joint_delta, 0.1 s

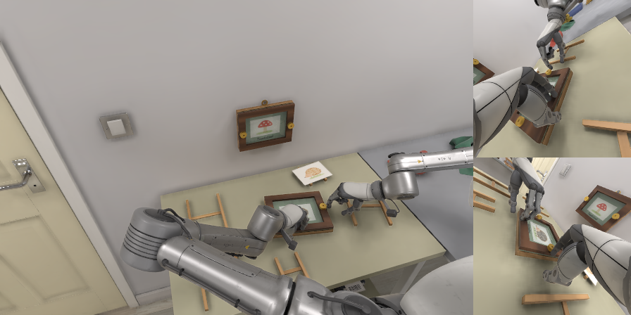R joints 67 61 -79 113 -132 24 -143, 558 -61 39, 20 25 -95, 58 75 32, 23, tips 14 23 134, 15 78 135, 7 47 80, -11 43 71. L joints 81 69 -117 126 -10 -16 91, 512 116 41, 12 -17 -98, -52 83 -20, 34, tips 14 -25 134, 26 -75 136, 7 -75 135, -11 -43 71. Torso joints 652. Base. Camera -51 435 898, 74 -17 -65, -26 -96 -4

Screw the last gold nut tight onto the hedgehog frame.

R532488486509534546498501t500500500i500500500m500500500r500500500 L504488486490511502499502t500499499i500501500m500495504r500500500 B500500500
